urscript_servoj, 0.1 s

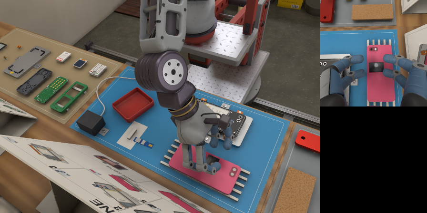R joints -21 33 103 43 42 -11, 827 321 848, 0 48 -88, 100 0 0, 40, tips 18 -28 131, 18 28 131, -18 28 131, -18 -28 131. Torso joints 294. Camera 1123 427 1404, -50 -42 -76, -52 84 -12
servoj([-0.3704, 0.5681, 1.8058, 0.7493, 0.7246, -0.1945])
rq_move(175)
set_thumb([0.018, -0.028, 0.131])
set_index([0.018, 0.028, 0.131])
set_middle([-0.018, 0.028, 0.131])
set_ring([-0.018, -0.028, 0.131])
set_torso([0.294])

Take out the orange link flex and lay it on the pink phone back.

servoj([-0.4049, 0.5173, 1.8293, 0.4708, 0.7246, 0.0590])
rq_move(214)
set_thumb([0.018, -0.018, 0.131])
set_index([0.018, 0.016, 0.131])
set_middle([-0.018, 0.016, 0.131])
set_ring([-0.018, -0.016, 0.131])
